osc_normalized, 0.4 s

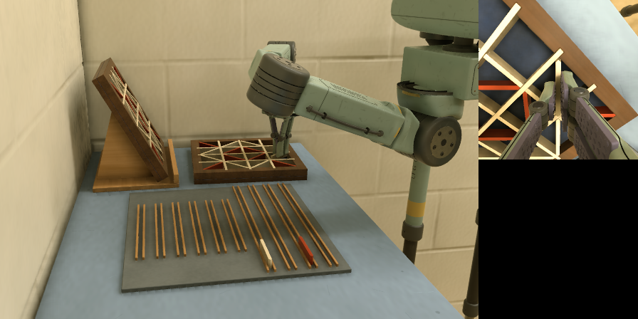R 407 -333 869, -1 1 -100, -53 85 1, 5. Base. Camera 956 851 1281, -33 -89 -32, -94 34 0

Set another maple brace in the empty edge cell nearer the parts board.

[-0.001, 0.000, -0.047, 0.000, 0.000, 0.000, 1.00, 0.000, 0.000, 0.000]
